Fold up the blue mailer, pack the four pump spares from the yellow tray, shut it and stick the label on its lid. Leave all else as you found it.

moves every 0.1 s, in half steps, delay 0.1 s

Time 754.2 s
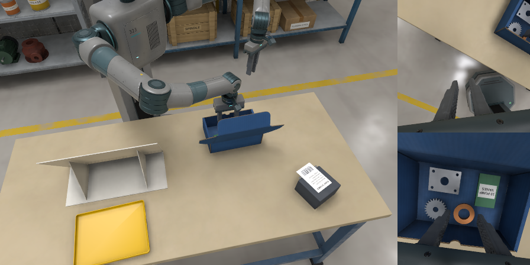C551 R522754467500600500402500480062e453663423 L555734532493599492433490427026e563658622

R473386479501482498500
R445406455504466497500
R416428428504450497500e406458430
R398444415505438496500e385472421
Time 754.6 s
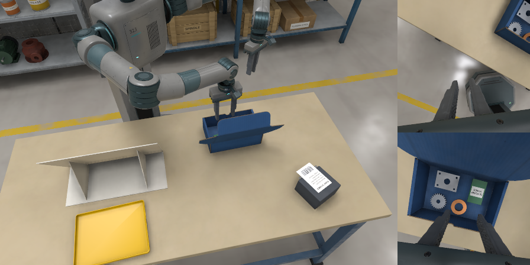C551 R517738462501600501406502467062e447654418 L555734532493599492433489427026e563658622

R389448410503432495500e376476426
R392450414502432496500
R397448416504434497500
R411456428504442497500
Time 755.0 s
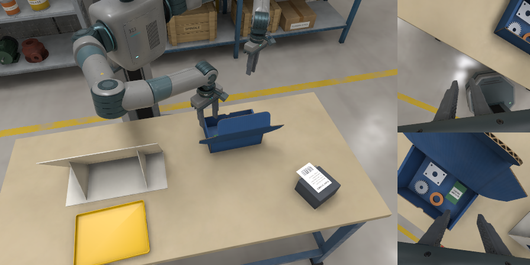C551 R498729446504600504427505431062e425648404 L554733532493599492433490427026e563658622

R431468446503456499500
R456480468500474500500
R479490484500488500500
hold
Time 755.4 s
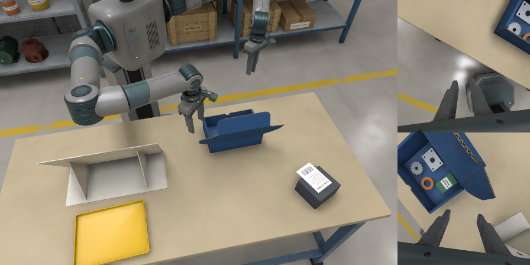C551 R487723437504600506447507415062e407648398 L554733532493599492433490427026e563658622

hold
hold
hold
B500502498
B502509493
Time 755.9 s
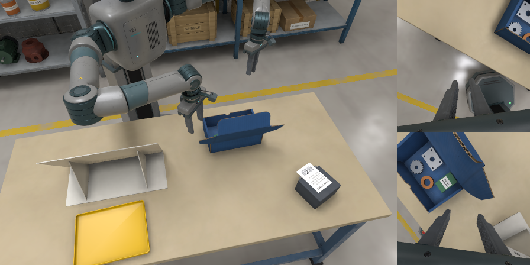C551 R487723437504600506448507415062e407648397 L555734532493599492433490427026e563658622

B504518485
B507527477
R503500504499500502500 B509536470
B511544463
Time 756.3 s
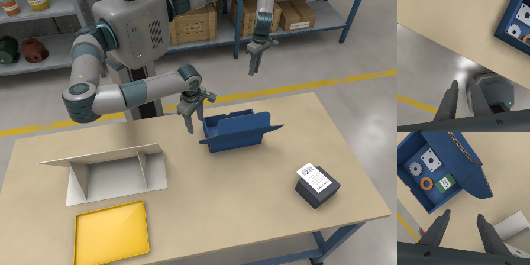C551 R487723437504600506444508418062e406648402 L559733529493599492430490430026e572658619

R501498503 B513550457
B515555452
B516559449
B517563446
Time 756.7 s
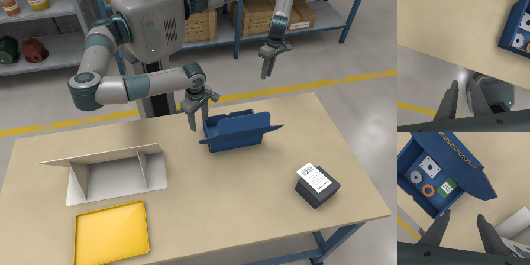C551 R491723440504600505432507427062e406648418 L576733520492599493420490441026e605658604

B518565444
B518566443
B518564444
B517562446
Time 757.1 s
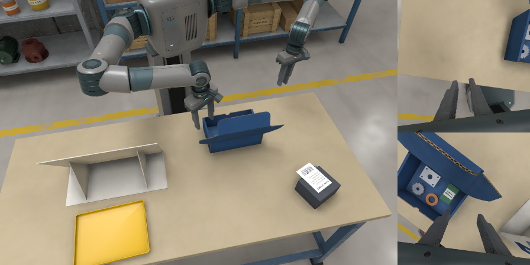C551 R496723441505600505422507438062e408648430 L592734508491599495412489453026e630658589

B516559449
B515554453
B513548458
B510542464
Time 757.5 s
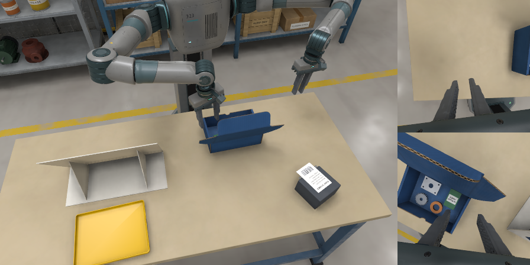C551 R502723441506600504412507452062e413648447 L607734490490599496405489469026e661658562

B508534471
B506525478
B504516486
B502507494
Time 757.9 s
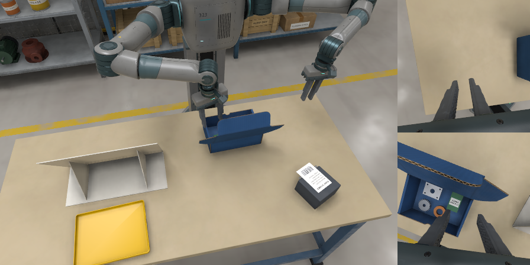C551 R504723441506600503409507459062e416648454 L613734482490599497403489477026e671658551

hold
hold
hold
hold
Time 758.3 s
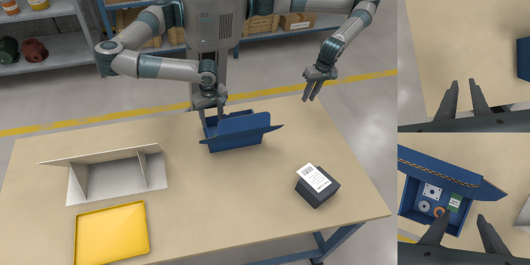C551 R503723441506600503409507460062e416648454 L613733481490599497403490478026e671658550

hold
hold
hold
hold
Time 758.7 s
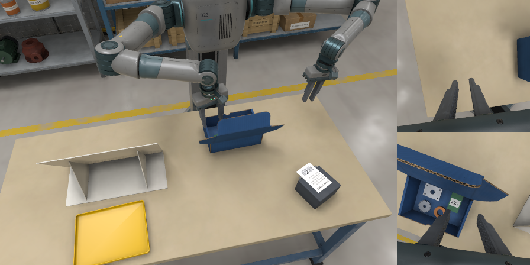C551 R504723441506600503409507460062e416648454 L614734481490599497403489478026e671658551

R482498500500502498460 L488494485500500502500
R465498496500504498460 L476492465498500504500
R432498490502510496460 L454488431499500506500
R405500481503514492473 L434482401497502508500
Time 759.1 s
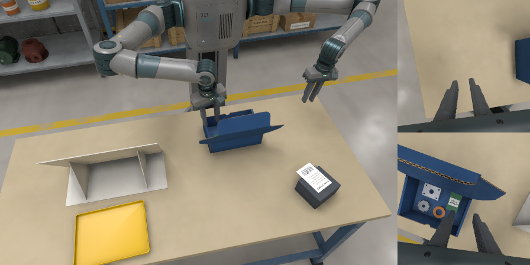C551 R502723441507600503408507461027e413648455 L612733478489599497403488478026e670657548

R401502459503518490500 L420478381497502510500
R414506436503518490500e433518532 L414476371495502513500e442490380
R449510409501518492500 L417476373496502515500e436490385
R478512398501516492500 L426478380495502513500
